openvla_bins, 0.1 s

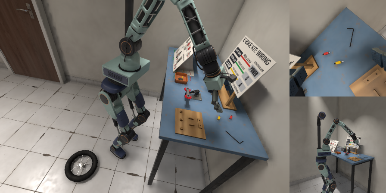R 407 20 730, 55 68 49, -54 74 -41, 138. Base. Camera 662, 11 -74 -66

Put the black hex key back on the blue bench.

done
